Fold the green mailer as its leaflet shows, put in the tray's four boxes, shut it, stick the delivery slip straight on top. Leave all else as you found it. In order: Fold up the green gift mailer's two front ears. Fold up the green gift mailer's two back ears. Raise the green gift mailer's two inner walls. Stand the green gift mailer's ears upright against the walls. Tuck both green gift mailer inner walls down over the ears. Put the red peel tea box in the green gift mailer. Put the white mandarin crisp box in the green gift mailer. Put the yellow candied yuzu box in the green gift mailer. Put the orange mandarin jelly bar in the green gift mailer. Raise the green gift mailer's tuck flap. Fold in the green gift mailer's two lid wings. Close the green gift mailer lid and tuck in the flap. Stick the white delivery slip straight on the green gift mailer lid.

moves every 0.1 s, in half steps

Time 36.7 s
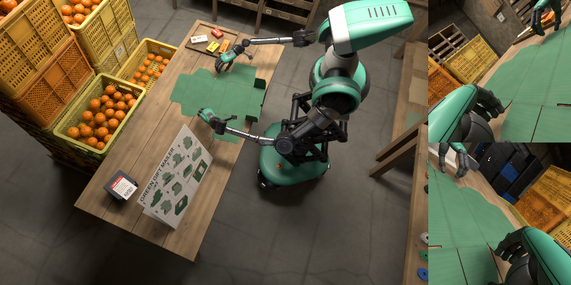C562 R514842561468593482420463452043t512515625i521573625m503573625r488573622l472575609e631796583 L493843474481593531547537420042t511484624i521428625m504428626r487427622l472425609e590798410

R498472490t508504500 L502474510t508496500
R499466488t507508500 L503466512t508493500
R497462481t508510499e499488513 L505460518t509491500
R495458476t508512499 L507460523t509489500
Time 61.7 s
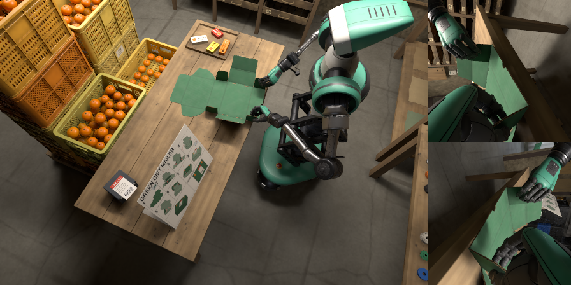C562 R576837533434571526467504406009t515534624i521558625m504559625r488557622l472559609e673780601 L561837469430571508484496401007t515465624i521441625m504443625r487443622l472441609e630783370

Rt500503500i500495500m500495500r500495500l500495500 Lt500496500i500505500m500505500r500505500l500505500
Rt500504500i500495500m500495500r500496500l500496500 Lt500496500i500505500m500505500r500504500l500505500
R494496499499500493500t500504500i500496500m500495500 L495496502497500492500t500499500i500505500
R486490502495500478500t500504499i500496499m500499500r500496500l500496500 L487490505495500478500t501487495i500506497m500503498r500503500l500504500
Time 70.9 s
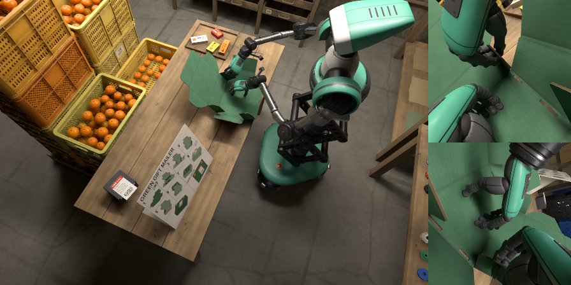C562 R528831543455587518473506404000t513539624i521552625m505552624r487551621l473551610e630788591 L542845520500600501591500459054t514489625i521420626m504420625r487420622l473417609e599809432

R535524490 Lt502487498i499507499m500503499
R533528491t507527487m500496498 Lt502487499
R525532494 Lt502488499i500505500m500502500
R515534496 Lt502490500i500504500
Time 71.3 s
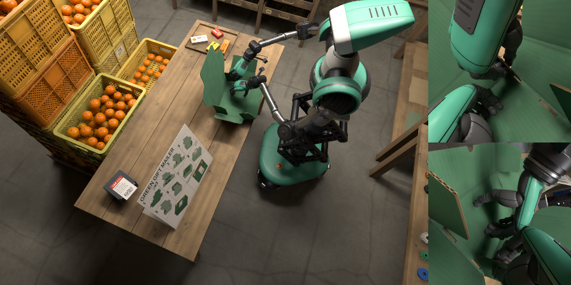C562 R534835541454587518473506404000t513540624i520553625m504552624r487551621l473551610e635789592 L542846520500600501591500459052t513489624i521419625m504423625r487420622l473417609e599809432

R505528498t508526488i499485493 Lt502493500i500504500m500499500
Lt502495500i500503500m500498500
Lt502496500i500503500
Lt502497500
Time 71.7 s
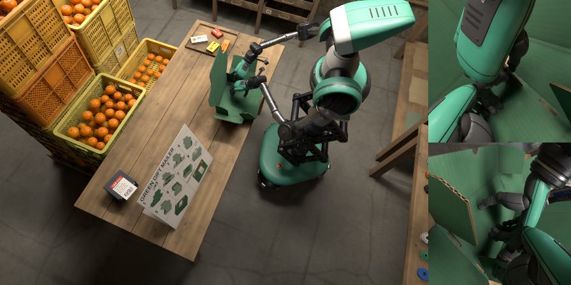C562 R535837540455587518473506404000t513541623i516553625m504553624r487551621l473551610e636790592 L542846520500600501591501459053t513488624i521419625m504421625r487420622l473417609e599809432

L501528494i500502500
Ri503483493 L501502494
L501472494t502496500i500503500
L498446490498504499500
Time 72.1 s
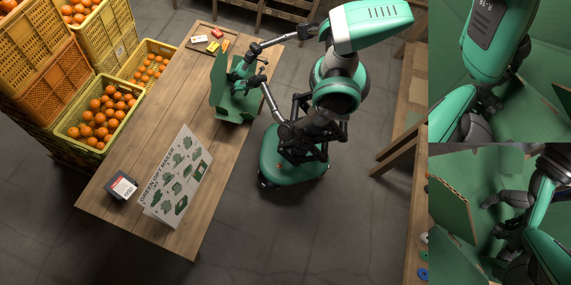C562 R535837540455588518473506404000t514541623i517553625m504553624r487551621l473551610e636790592 L542842519500600500591500459049t515485624i521421625m504421625r487420622l473417609e599809431

L497434483500510500500t500501500i499500500
L497442463497520501500i500499500
L496448446496532500500t500501500r500501500l500501500e479482435
L497454435496538500500e477476424
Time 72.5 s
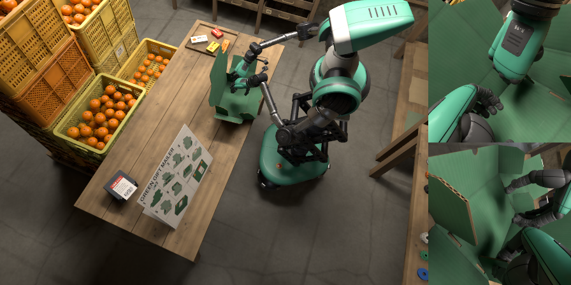C562 R535837540455588518473506404000t514541623i517553625m504553624r487551621l473551610e636790592 L542830510499600498583499444050t515486624i521421625m504421625r487420622l473418609e596806423

L496456430496538500500l500501500
Rt507525489i502482492m500496499 L498458431496538500500t500495500i500502500
L497456433496540500500t500499500m500501500r500501500l500501500
L496456432494540499500t500496500i500502500
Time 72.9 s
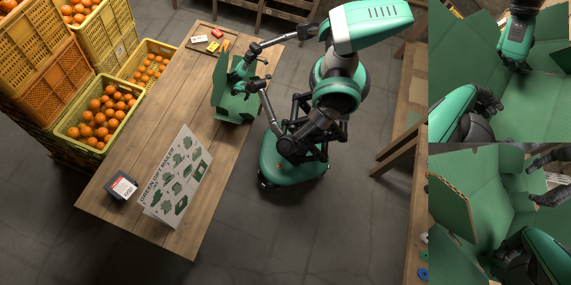C562 R535837541455588518473506404000t517540624i525552625m504552624r487551621l473551610e636790592 L542821495497600495563498423047t515484624i521422625m504421625r487421622l473419609e593800408

R498512504i495486493 L496458432494538499500t500500501r500502500
Ri494488494 L499464438496538500500t500498500i500501500r500501500l500501500
Rt503525488i495486494 L504474447497538503500t500493499i500504499m500501500r500502500l500502500
Ri498482492r501496498 L509488460495536506500t500499500i499500500m500499501
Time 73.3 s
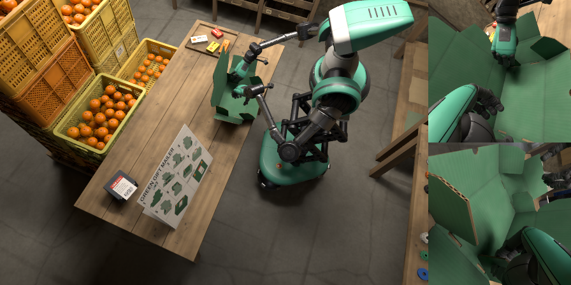C562 R535837540455588518473506404000t516542623i520555626m504553625r487551621l473551610e636790592 L542814482493599492539496408041t515479624i521425625m504422625r487423622l473420609e592792395

L512500473496534509500t500495500i500503500m500501500r500502500l500503500
Rt503523489 L515506481497536512500t500502501i500500501r500502500l500501500
L516508483496536514500t500498500i500501500m500501500r500503500l500503500
Ri495484492r501497499 L517510481496536514500t500491498i500505499m500503500r500502500
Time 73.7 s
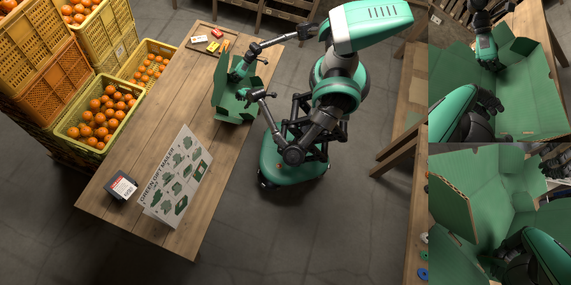C562 R535837541455588518473506404000t517541624i524554626m504553625r488551621l473551610e636790592 L546815478482598493514496401039t515478624i521425625m504422625r487425622l473423609e595789388

L517510481497536512500t500499500i500503500m500504500r500502500l500503500
L515510481497536512500t500502500m500505500
Ri500481492 L515512482496534514500t500500501m500500501r500502500l500502500
L514514484496534514500t500501500i500501500m500501500
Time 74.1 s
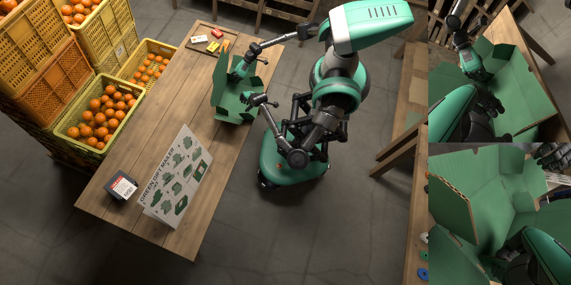C562 R535837541455588518473506404000t516541623i522554626m504553625r488551621l473551610e636790592 L549817474471596497489493401034t515476624i521428625m504426626r487427622l473426609e598785382

L513520486497530512500t500498500i500502500r500503500l499503500
Rt503523489i497483492 L509536491498520505500t501490498i500507499m500504499
L504548495t500500501i500502500m500504500
Rt501524489i494486493 L499536497t500494499i500503499m500502500
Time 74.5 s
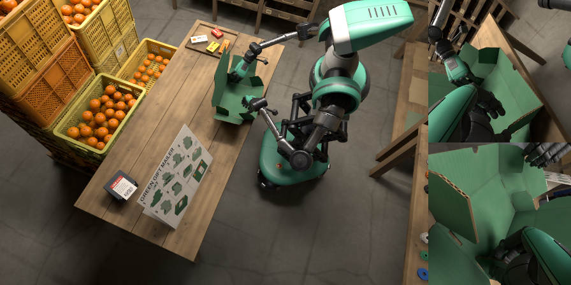C562 R535837541455588518473506404000t518539624i528551625m504552624r488550621l473551610e636790592 L550824472467594499477491403026t516472624i521432625m504430625r487430622l472428609e601784379

Rt500526488i492489495m500498499 Lt499505501i500498501m500501501
Ri493487494 L500502500
Ri496484492m500496498 Lm500501500
L499500502
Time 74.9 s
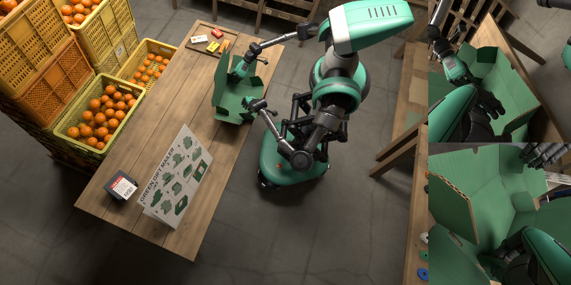C562 R535838541455588518473506404000t517541623i525553625m504553624r488551621l473551610e636790592 L550825472467594499477491403029t515475624i521431626m504431625r487430622l472428609e601784379

hold
L497500503
L497500503
hold
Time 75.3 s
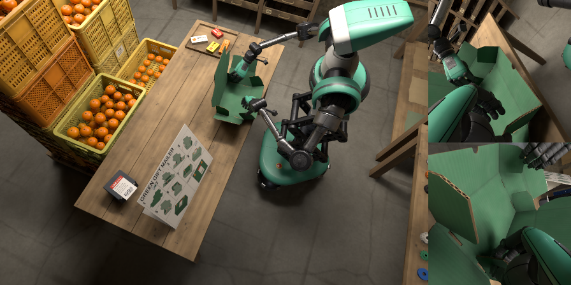C562 R535838541455588518473506404000t518540624i527553625m504552624r488551621l473551610e636790592 L550825473467594499477491403029t515475624i521431626m504431625r487430622l472428609e601784380

hold
L496520498t500497500i500504500m500503500r500503500l500503500
Rt501524489i493483492r500496498 L497538497500502500500t501496499i500504499m500501500r500507500l500507500
L497538497t501485496i500509498m500504499r500507500
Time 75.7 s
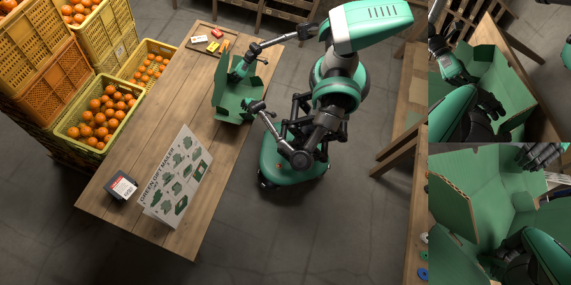C562 R535838541455588518473506404000t516541623i521554625m504553625r488551621l473551610e636790592 L550830472467594500477491403023t515472624i521435625m504433625r487435622l472433609e602785380

L499528497t500496500i500505500m500504500r500504500
L500516500m500504500r500506500l500506500
Lt499502502i500503501m500504501r500506500l500506500
Lt500498501i500505500m500505500r500506500l500506500
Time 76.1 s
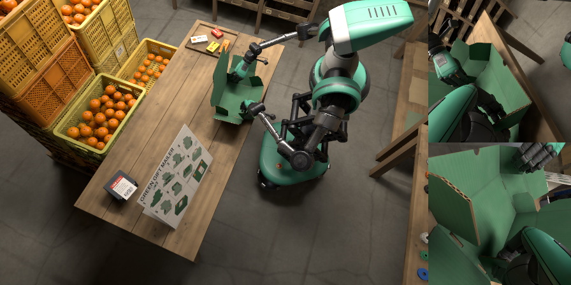C562 R535838541456588518473506404000t514541623i517553625m504553625r487551621l473551610e636790592 L550833472467594500477492403014t515468624i521440626m504438625r487442622l472440609e603786380

Lt500496500i500506500m500505500r500506500l501506500
Lt500495500i500506500m500505500r500506500l500506500
Lt500495500i500506500m500505500r500505500l500505500
Lt500495500i500505500m500505500
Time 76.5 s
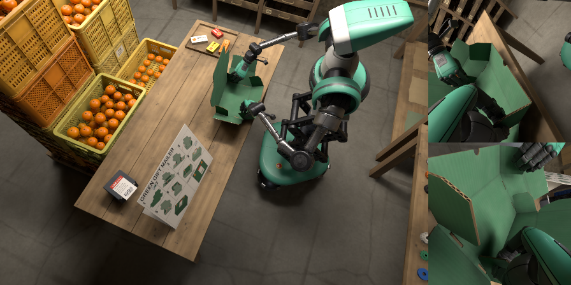C562 R535838541456588518473506404000t514541623i517553625m504553625r487551621l473551610e636790592 L550833472467594500477492403003t515464625i521446626m504444625r487448622l472446610e603786380

L497500501t500500499i500502499m500505500
Rt504523490i502481491 L487500505496500485500t500493498i500506498m500501499r500503500l500503500
L476500509492500470500t502480492i499512495m500503497r500504500l500504500
L471498511490500463500t504469486i498518492m500506496
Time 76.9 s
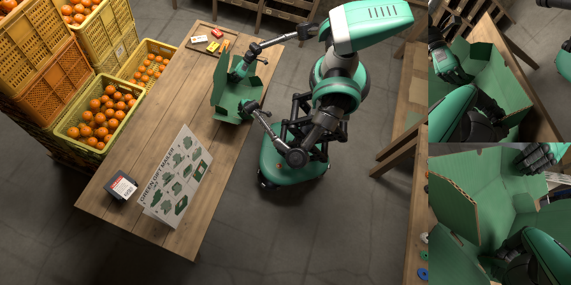C562 R535838541456588518473506404000t516540624i523553625m504552624r488550621l473551610e636790592 L547833473480598496475491403000t515462624i522448626m504448624r487450623l472450610e598788384

Rt502523490i497483492 L471500511489500460500t504466483i498520491m500507497r501507497
L472504509489500460500
L470508508489498460500
Rt500526488i493486493m500498499 L470510508489498462500i499519491
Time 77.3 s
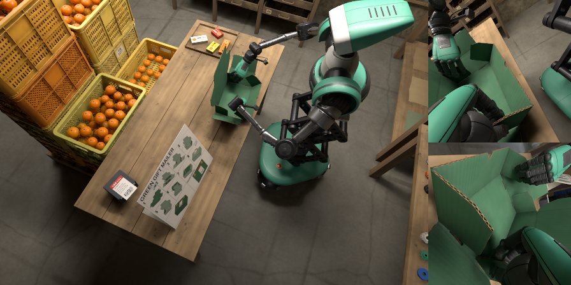C562 R535838541455588518473506404000t517539624i528551625m504551624r488550621l473551610e636790592 L543832474505599490473491404000t515461624i519449626m504449624r486451622l472451610e588790397

L470514508490500465500m501504498
L470522508493500477500
L465530509496498489500
Ri492485493m501498499 L466540507
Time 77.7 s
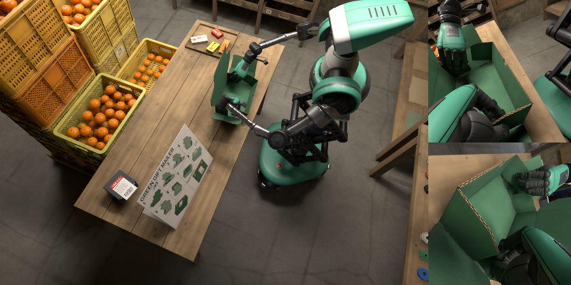C562 R535838541455588518472506404000t517539624i528551625m504552624r488550621l473551610e636790592 L536835477524596485471492405000t516461624i522449626m504449624r486451623l472451610e580789409

L470546504
L482538501
Ri492484492
hold
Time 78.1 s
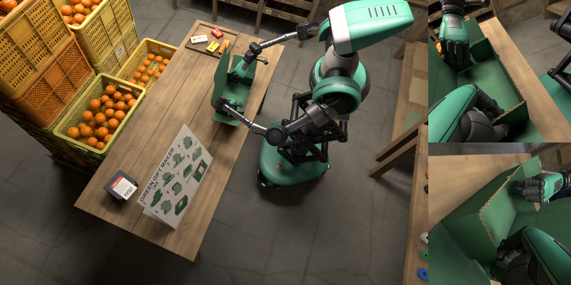C562 R535838541455588518473506404000t516540624i524553625m504552624r488550621l473551610e636790592 L533838478524596485472492404000t516461624i522449626m504449624r486451623l472451610e578788413

hold
Lt503467483m500505497r502507496l501501499
Rt502524489i498481491m500496498
R497506503502500501500t502521491i498484492m500497499
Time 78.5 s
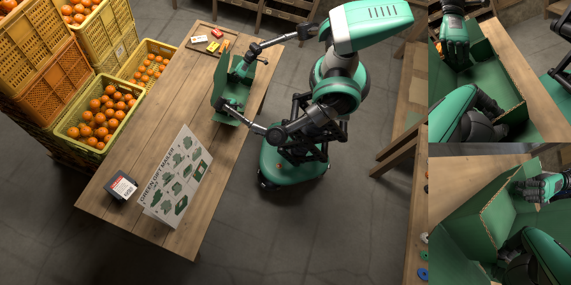C562 R535838541456588518473506404000t515540623i520553625m504552624r488550621l473551610e636790592 L533838478524596485472492404000t516461624i522449626m504449624r486451622l473452609e578788413

R500508504504502511500t501516494i499486494m500498500r501497499
R504512506507506523500t502513496i500489495m500499500
R508514506508506530500t502510497i499490496r501497499
R509518504508504530500t502509497i500492496m500500499
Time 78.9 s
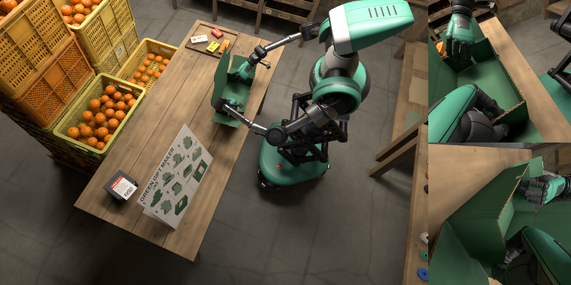C562 R536839542442578523469505405000t513539624i520552625m504553625r488552622l472551610e642791593 L533838478524596485472492404000t516461624i522449626m504449624r486451622l473452609e578788413

R508524501506502525500i500493498 Lt502467483r503508496
R509532500506502520500t503508497i500495498l500499499
R507536499t504508498i500496499m500499500r500497498
R504534502503500503500
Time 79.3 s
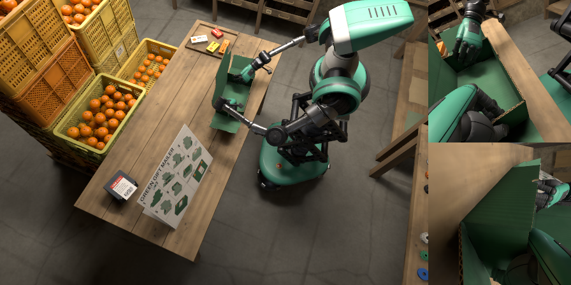C562 R537843541433569526468505405000t513537624i520551625m504553625r488551621l472551609e648794592 L533838478524596485472492404000t516461624i522449626m504449624r488451622l473452609e578788413

R501524503i500497499r500498499
Rr500499499
Rt504508498
Rt505508498i500497499
Rr500499500 L498500499500500500500
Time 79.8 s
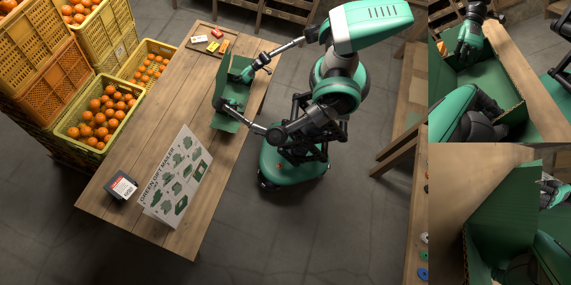C562 R537843541432569526468505405000t513537624i521551625m504553625r488551621l472550609e648794591 L533838478524596485472492404000t516461624i522449626m504449624r488451622l473452609e578788413

hold
hold
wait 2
L500500500500500500500
hold
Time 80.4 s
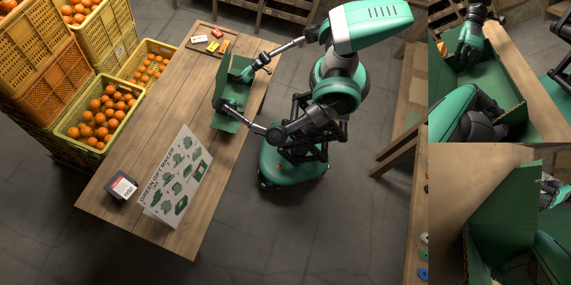C562 R537843541433569526468505405000t514537625i521552625m504553625r487551621l472551609e649794591 L533838478525596485471492404000t516461624i522449626m504449624r488451622l473452609e578788414

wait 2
Lt501475489i498514494m501503498r501506497
L499510497498500504500t500491497i499505498m500501499r500502499
L502518496t500501500i499500500m500499500r500499500
L502518495t499501500i499499500m499498500r500498500l500498500
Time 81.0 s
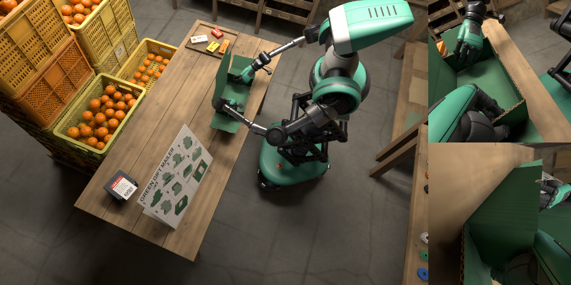C562 R537843541433569526468505405000t514538625i521552625m504553625r487551621l472551609e649794591 L533839477523596485471492405000t516464625i522448626m504449623r488451622l473452609e578788413

L502514496499500502500t499501500i500498500m500497501r500497500
Lt500501499i500497500m500497500r500497500l500498500
Lt500502499i500497499m500497500r500497500l500497500
Lt500502500
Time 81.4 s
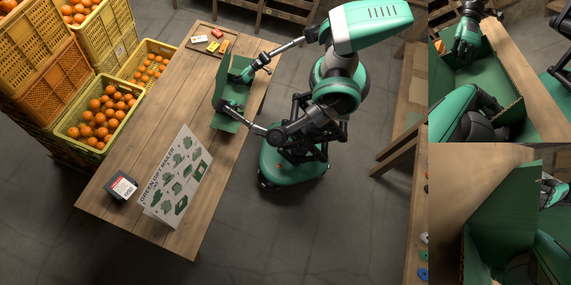C562 R537843541433569526468505405000t514538625i521552625m504553625r487551621l472551609e648794591 L533840477523596484472491405005t516465624i523445625m504445623r488447622l474448609e578789413

Lt500503500i500496500m500497500r500496500l499495500
Lt500503500i499493500m500495501r500492500l499490500
Lm500495501r500492500
Lm500496501r500494500l500492501
